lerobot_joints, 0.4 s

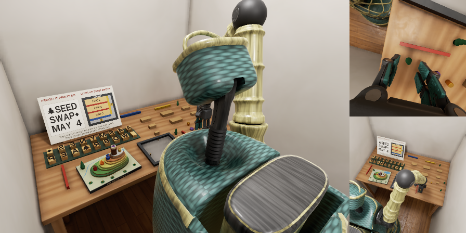R joints 162 11 -23 131 -4 -29 69, 502 -429 79, 0 1 -100, 100 -1 0, 48. Torso joints 516. Base. Camera -219 348 740, 69 -54 -49, -59 -80 5
{"j1.pos": 161.6, "j2.pos": 10.7, "j3.pos": -23.3, "j4.pos": 130.7, "j5.pos": -4.1, "j6.pos": -28.6, "j7.pos": 68.9, "grip.pos": 43, "t1.pos": 516.3, "forward.pos": 0.0, "left.pos": 0.0, "turn_left.pos": 0.0}

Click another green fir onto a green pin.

{"j1.pos": 157.0, "j2.pos": 12.1, "j3.pos": -22.6, "j4.pos": 131.2, "j5.pos": -3.7, "j6.pos": -23.4, "j7.pos": 68.7, "grip.pos": 25, "t1.pos": 516.4, "forward.pos": -0.1, "left.pos": 0.1, "turn_left.pos": 0.0}
